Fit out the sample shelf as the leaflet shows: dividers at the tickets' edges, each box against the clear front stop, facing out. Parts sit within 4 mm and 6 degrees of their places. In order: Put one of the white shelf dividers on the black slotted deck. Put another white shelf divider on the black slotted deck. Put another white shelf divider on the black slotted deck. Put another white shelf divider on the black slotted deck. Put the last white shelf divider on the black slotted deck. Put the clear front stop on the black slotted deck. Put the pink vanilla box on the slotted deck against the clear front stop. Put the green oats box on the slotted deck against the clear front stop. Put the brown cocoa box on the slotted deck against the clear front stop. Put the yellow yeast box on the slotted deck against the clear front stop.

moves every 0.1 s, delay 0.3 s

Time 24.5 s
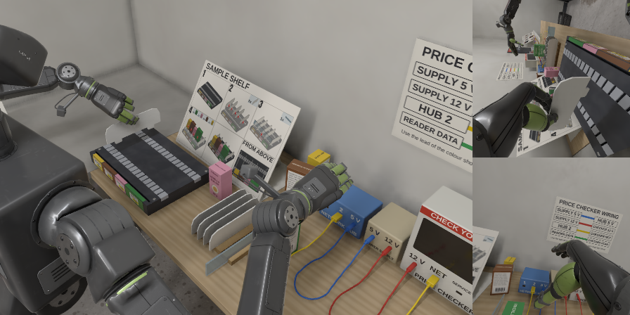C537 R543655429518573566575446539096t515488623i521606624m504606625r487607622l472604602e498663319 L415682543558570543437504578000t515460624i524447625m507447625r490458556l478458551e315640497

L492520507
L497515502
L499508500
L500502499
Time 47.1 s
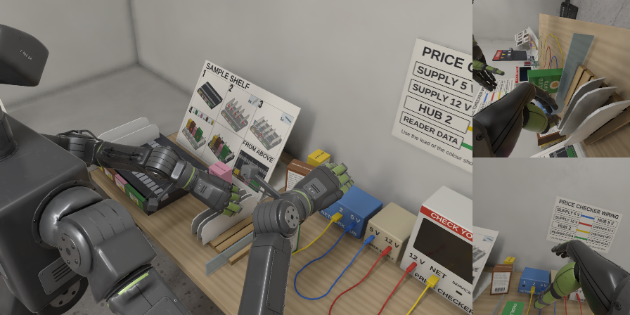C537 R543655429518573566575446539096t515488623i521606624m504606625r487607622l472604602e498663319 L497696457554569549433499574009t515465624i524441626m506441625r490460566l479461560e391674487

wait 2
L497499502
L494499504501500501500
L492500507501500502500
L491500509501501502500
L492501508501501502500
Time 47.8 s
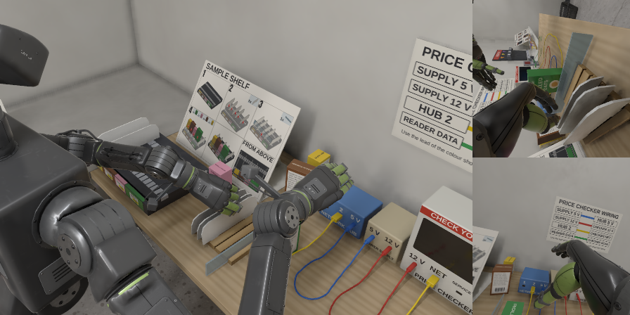C537 R543655429518573566575446539096t515488623i521606624m504606625r487607622l472604602e498663319 L496696458553569549433499574009t515465624i524441626m506441625r490460566l479461560e390674488

L494503505501500501500
L497503500
L500503498i500501499
L502503496i500501499
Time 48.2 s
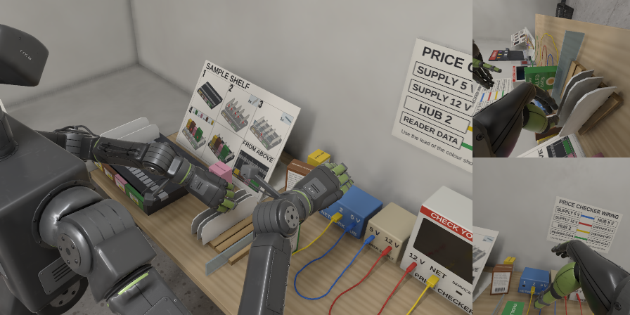C537 R543655429518573566575446539096t515488623i521606624m504606625r487607622l472604602e498663319 L494697461552569550434496575009t515465624i524440626m506441625r490460566l479461560e387673490

L504502494
L504499493
L504495494
L504493495
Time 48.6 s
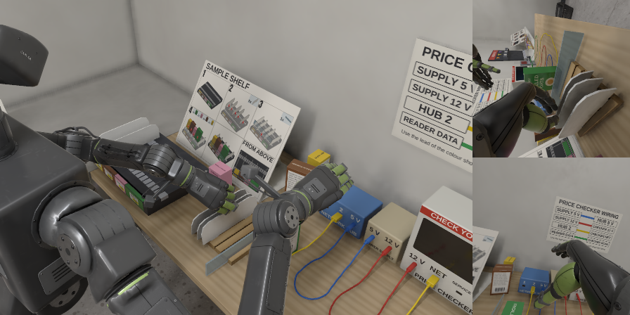C537 R543655429518573566575446539096t515488623i521606624m504606625r487607622l472604602e498663319 L495698460552569550434496575008t515465624i523442625m506441625r490460566l479461560e389674489

L504495495
L503500495
L502504495
L500507497
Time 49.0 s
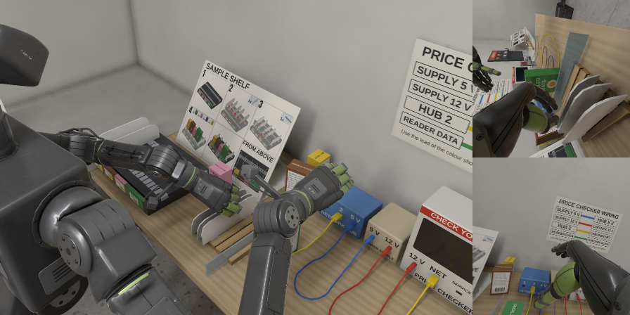C537 R543655429518573566575446539096t515488623i521606624m504606625r487607622l472604602e498663319 L497696458552569550433495575009t515465624i524442625m506441625r490460566l479461560e392673487

L499509499
L498510500
L498512500
L499512501500500501500t505500500
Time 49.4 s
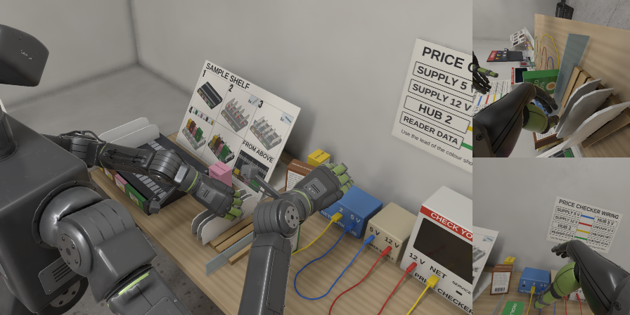C537 R543655429518573566575446539096t515488623i521606624m504606625r487607622l472604602e498663319 L498699456552569550434496575009t513465624i524442625m506441625r490460566l479461560e392675486

L499511502t508494500i500504500m500505500
L499510502
Lt510493501m500505500
Lt511494501i500504500m500505500
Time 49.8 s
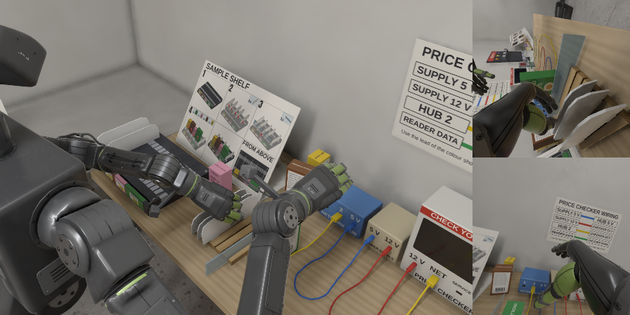C537 R543655429519573566575446539096t515488623i521606624m504606625r487607622l472604602e498663319 L498701456552568551434495575010t505467623i524442625m506442625r490460566l479461560e392676485

Lt512494501i500504500
Lt512495501i500503500m500501500
Lt512493499m500503498r500500499l500500499
Lt513488497i499503498m499506497r500500497l500500498
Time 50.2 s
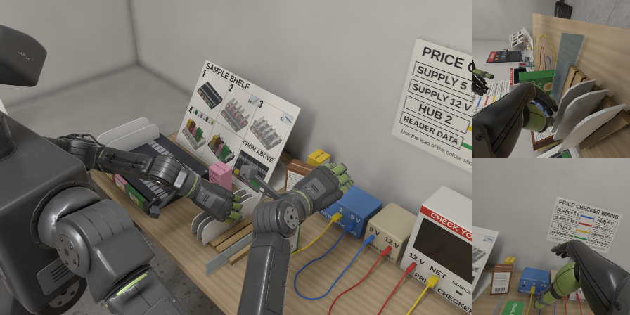C537 R543655429518573566575446539096t515488623i521606624m504606625r487607622l472604602e498663319 L498701456553568551434495575000t503462623i524447625m506448626r490460566l479461560e392676485

Lt513484496i498505498m499508496l501500497
Lm499508496r500500497l501499497
Lr500500497
L499499500500500500500r500500497l501499498
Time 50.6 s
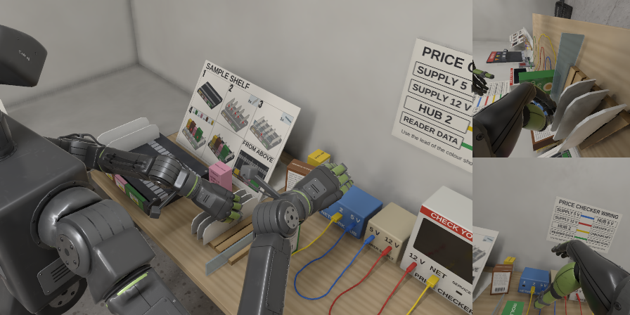C537 R543655429518573566575446539096t515488623i521606624m504606625r487607622l472604602e498663319 L498701456553568551434495575000t503458622i523451624m506448626r490460564l479461558e392676485

Lr500500497l500500498
Lr500500497l500500498
Ll500500498
Lr500499498l500499498
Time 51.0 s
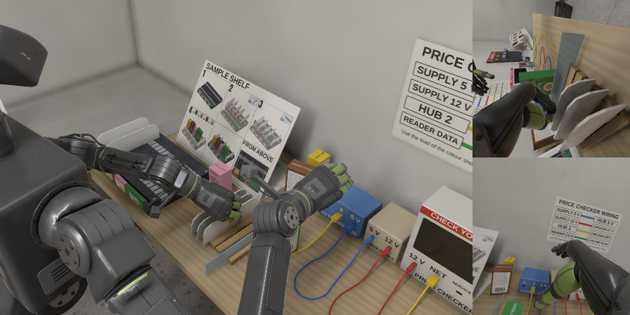C537 R543656429518573566575446539096t515488623i521606624m504606625r487607622l472604602e498663319 L499701456553568551434495575000t505456623i522453624m506447626r490460560l479460555e392676485

L499499500500500500500l500499498
Lr499499498
Lr499499499l500499499
Ll500499499
L499499500r500498499
hold
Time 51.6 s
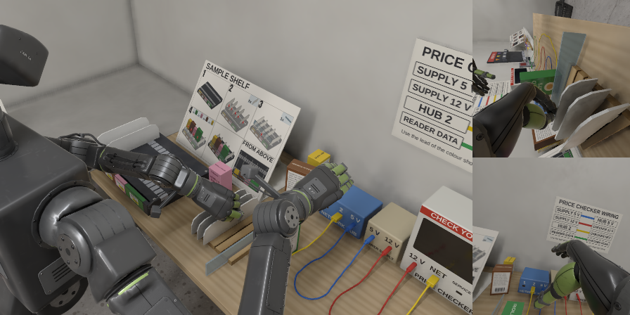C537 R543655429518573566575446539096t515488623i521606624m504606625r487607622l472604602e498663319 L499700456553568551434495575000t507456623i522453624m506446626r490458557l478458551e392676485

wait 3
Lt509491497i501499500m499507496r500500501l501501501
Lt509500500i501494501m500501498r500500503l501502503
Lt508507501i502490502m500496499r500501506l501503506
Lt508509502i501490502m500495499r500502508l501502507
Lt508509502r500502506l500501505
Lt509507501m500498500
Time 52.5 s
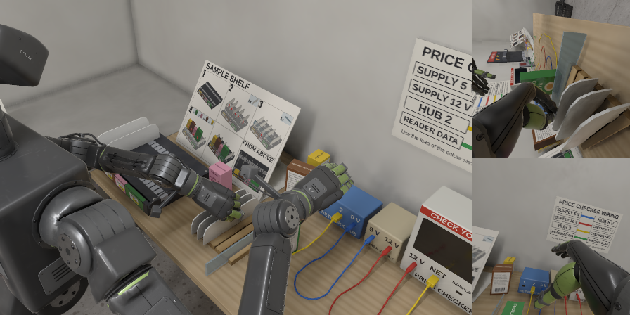C537 R543655429518573566575446539096t515488623i521606624m504606625r487607622l472604602e498663319 L499700456553567551434495575000t508458623i523448624m506445626r490458559l479460554e392675485

Lt510504501r500500502l500500501
Lt511502500r500500501
L497505500499500501500t511499500
L495508501498499502500t512499500
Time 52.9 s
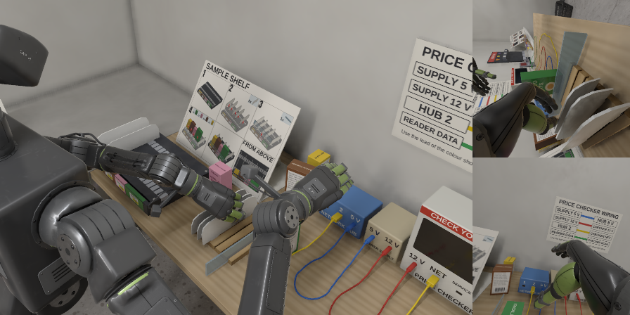C537 R543655429518573566575446539096t515488623i521606624m504606625r487607622l472604602e498663319 L499699456553567552434495575012t510468624i524441626m506441625r490459565l479461559e393675485

L495504501t513497500
L496498501t515497501
L496493501498500501500t515497501
L496491501497500499500t513497500
L497492502497500498500t507497499
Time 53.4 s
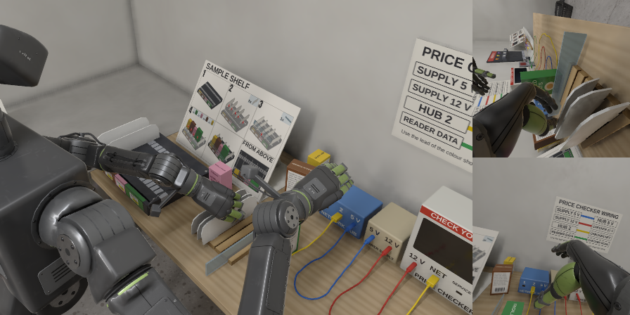C537 R543655429518573566575446539096t515488623i521606624m504606625r487607622l472604602e498663319 L498699456552568551433495574012t511468624i524441626m506441625r490459566l479461559e393675486

L497495502498500497500t503498499
L497496501
L498498500t492501500
Lt491501501
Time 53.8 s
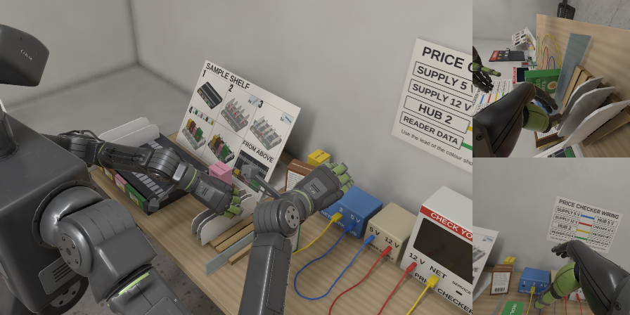C537 R543655429518573566575446539096t515488623i521606624m504606625r487607622l472604602e498663319 L498697457553569549433498575008t525465624i524441626m506441625r490459566l479461559e391674487

Lt491501500
hold
hold
hold
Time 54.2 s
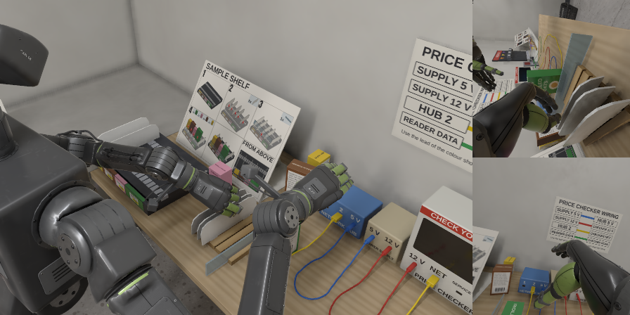C537 R543655429518573566575446539096t515488623i521606624m504606625r487607622l472604602e498663319 L497696457554569549434499575009t518465624i524441626m506441625r490459566l479461559e390675487

hold
L497499502
L494499504500500501500
L491499507501500502500
L490500509502499502500
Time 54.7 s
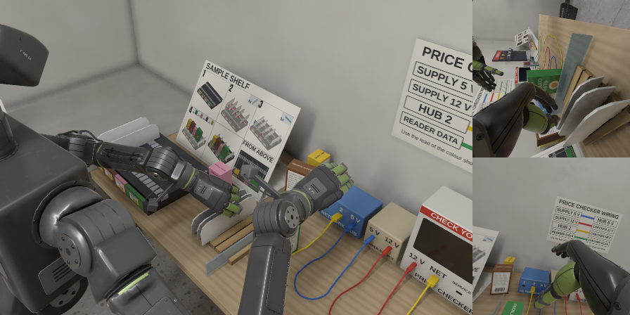C537 R543655429518573566575446539096t515488623i521606624m504606625r487607622l472604602e498663319 L497696457554569549434499575009t515465624i524441626m506441625r490459566l479461559e390675487

L491501508
L494503505501500501500
L497503501
L499505499
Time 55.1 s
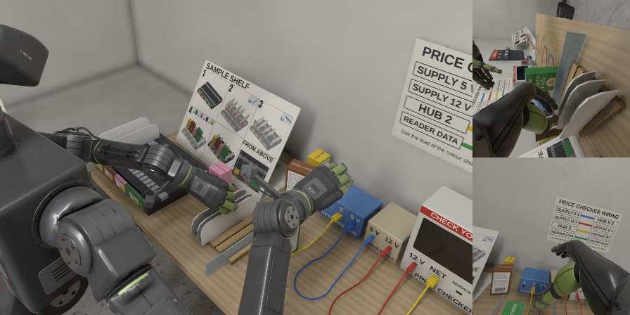C537 R543655429518573566575446539096t515488623i521606624m504606625r487607622l472604602e498663319 L494697461552569550433496574009t515465624i524441626m506441625r490459566l479461559e387674490

L502505497
L504504495
L504501494
L503499494i502495501
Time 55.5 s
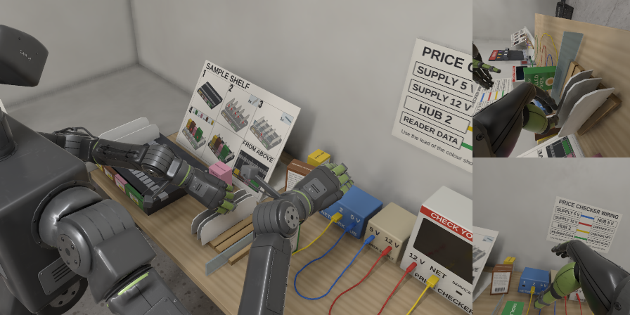C537 R543655429518573566575446539096t515488623i521606624m504606625r487607622l472604602e498663319 L494697460552569550433496574008t515465624i523444625m506441625r490459566l479461559e388674489

L503497495i502494501
L504496495i502495501
L504499494
L503502494i500500501
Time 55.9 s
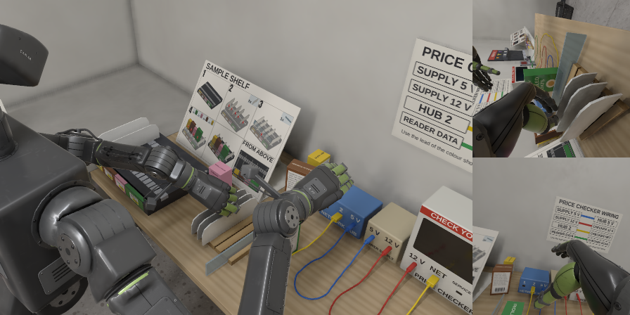C537 R543656429518573566575446539096t515488623i521606624m504606625r487607622l472604602e498663319 L496697458551569551433495574008t515465624i524442625m506441625r490459566l479461559e391674488

L501506496i499502500
L499508499
L499509500
L499509500
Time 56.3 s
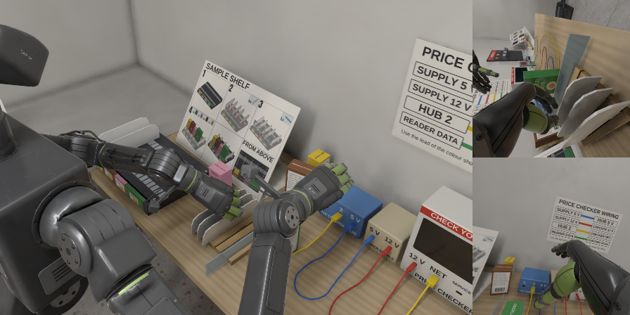C537 R543655429518573566575446539096t515488623i521606624m504606625r487607622l472604602e498663319 L498698456551569551433495574009t515465624i524440626m506441625r490459566l479461559e393674486

L499507500
L498505500
L498502500
hold
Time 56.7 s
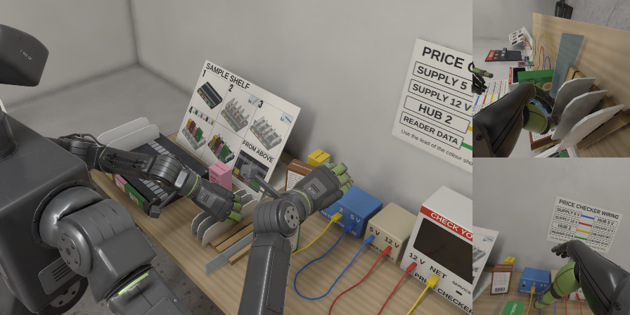C537 R543655429518573566575446539096t515488623i521606624m504606625r487607622l472604602e498663319 L498702456551569550433495574009t515465624i524441626m506441625r490459566l479461559e392676485

Lt500496500i500506500m500505500
hold
Li500506499m500505500
Lt500496500i500505499m500505500
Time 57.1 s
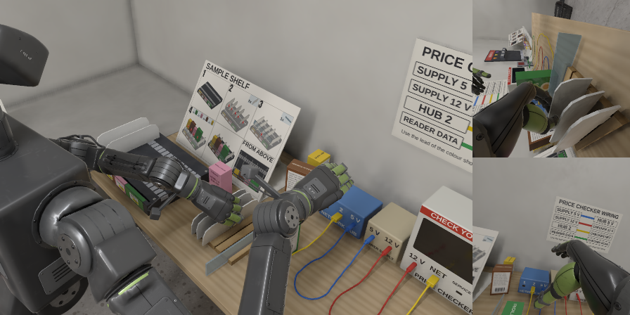C537 R543655429518573566575446539096t515488623i521606624m504606625r487607622l472604602e498663319 L498703456551569551433495574008t515464624i524442626m506442625r490459566l479461559e391677485

Lt500497499i499502499m500501499
Lt501492497i499504499m500503498r500500498l500499498
Lt502486494i498506497m499505496r500500497l501500497
Lt502487495
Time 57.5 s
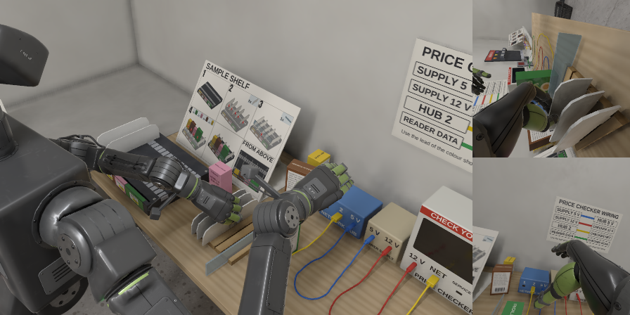C537 R543655429518573566575446539096t515488623i521606624m504606625r487607622l472604602e498663319 L498703456551569551433495574000t515462625i524447625m506447626r490459566l479461559e391677485

Li498507498m499507497r500500497l501499497
Li498507498r500500497l501500497
hold
Lm500506497r500500497l500500498
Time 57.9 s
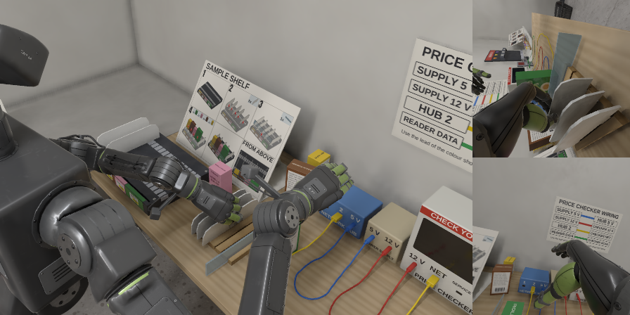C537 R543655429518573566575446539096t515488623i521606624m504606625r487607622l472604602e498663319 L498703456551569551433495574000t515460623i524448625m506446625r490459563l479461556e391677485

hold
L499498500
L499491500t501487496r500499498l500499498
L499482500
L498469500
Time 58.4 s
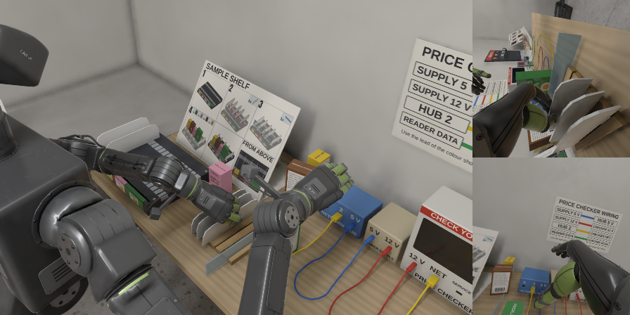C537 R543655429518573566575446539096t515488623i521606624m504606625r487607622l472604602e498663319 L498703456551569550433495574000t515461624i523448626m506447625r490460559l479460553e391676485

L498456500r499499499l500499499
L499449500
L497449502
L491458508r500499499l500499500
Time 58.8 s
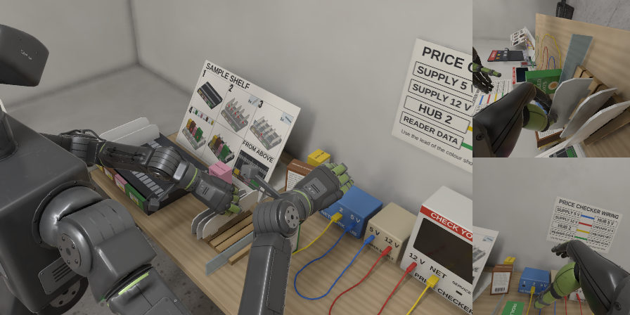C537 R543655429518573566575446539096t515488623i521606624m504606625r487607622l472604602e498663319 L498691456551569550433496574000t515461624i523448626m506447625r490459557l479459551e394671488

L483471516
L473487526499500499500
L465499533499501499500
L461505536499501499500
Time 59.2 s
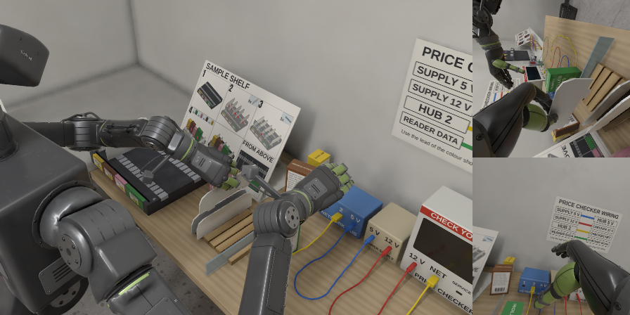C537 R543656429518573566575446539096t515488623i521606624m504606625r487607622l472604602e498663319 L494673460551569550433495574000t515461624i523448626m506447625r490457556l478458551e395663493

L462506536
L462507537499500499500
L462506537498501499500
L462506536
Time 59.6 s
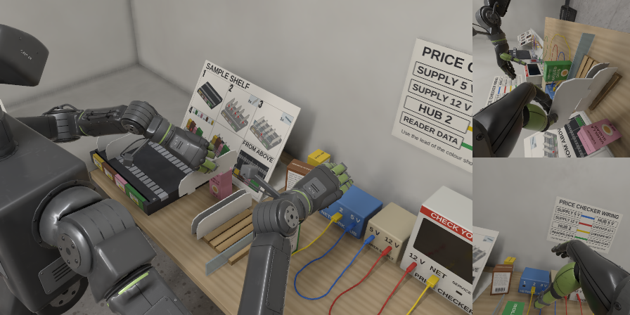C537 R543655429518573566575446539096t515488623i521606624m504606625r487607622l472604602e498663319 L479674475553569549434498575000t515461624i523448626m506447625r490457556l478458551e374663501

L462506536499500499500
L462506537499500499500
L462506538499501499500
L462506537499501499500
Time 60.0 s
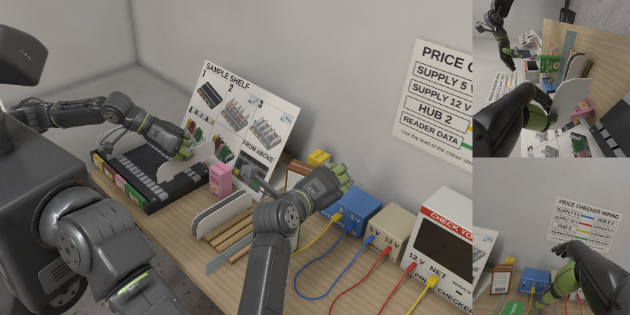C537 R543655429518573566575446539096t515488623i521606624m504606625r487607622l472604602e498663319 L462677491555569547435500576000t515461624i523448626m506447625r490457556l478458551e350659504

L462506537
L462507537499501499500
L463507536
L467510532499500499500
